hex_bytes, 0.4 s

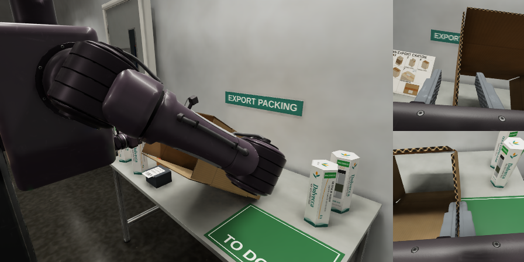R 35 295 799, 62 57 53, 67 -4 -74, 3. L -233 335 1030, 73 -9 68, 68 -5 -73, 50. Base. Camera 725, -1 32 95, 100 3 0

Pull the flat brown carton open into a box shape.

800807805800800800FFF7F18029847F680280EE93800800800
